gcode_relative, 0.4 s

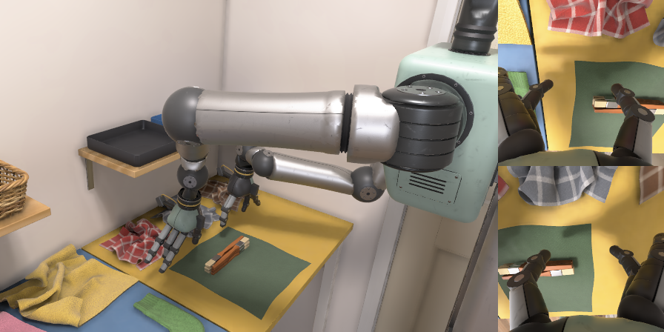R 588 -111 873, 13 0 -99, 0 -100 0, 94, tips 0 -59 145, 23 102 130, 0 53 147, -23 100 131. L 594 131 873, 14 0 -99, 0 -100 0, 93, tips 0 59 145, 23 -103 129, 0 -52 147, -23 -99 132. Base. Camera -24 854 1549, 47 -79 -41, -84 -54 8

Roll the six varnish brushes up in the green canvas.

T1 G91 G1 X4.1 Y1.3 Z-7.6 A0.0 B0.0 C0.0 S66.9
T1 M100 (thumb) 0.0 8.3 0.2
T1 M100 (middle) 0.0 -14.0 0.0
T2 G91 G1 X4.3 Y-3.0 Z-7.0 A0.0 B0.0 C0.0 S65.0
T2 M100 (thumb) 0.0 -9.3 -0.8
T2 M100 (middle) 0.0 14.0 0.0
